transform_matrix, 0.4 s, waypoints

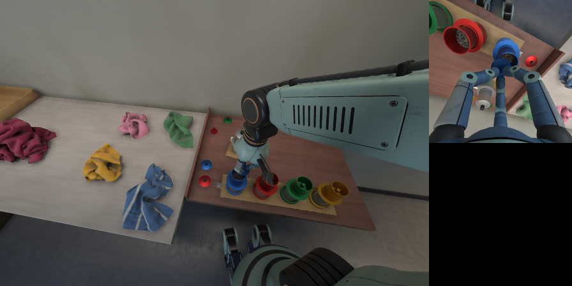R 266 79 995, 0 -1 -100, 34 94 -1, 7, tips 0 -11 146, 11 6 146, -10 6 146. Base. Camera 51 203 1426, 60 -6 -80, -10 -100 0
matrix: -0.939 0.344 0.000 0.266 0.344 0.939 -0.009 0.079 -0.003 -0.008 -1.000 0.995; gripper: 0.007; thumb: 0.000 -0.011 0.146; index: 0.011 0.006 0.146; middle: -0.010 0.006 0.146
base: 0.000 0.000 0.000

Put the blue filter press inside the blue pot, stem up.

matrix: -0.939 0.344 -0.004 0.259 0.344 0.939 -0.005 0.094 0.002 -0.006 -1.000 0.984; gripper: 0.000; thumb: 0.000 -0.003 0.143; index: 0.001 0.001 0.141; middle: 0.000 0.000 0.140
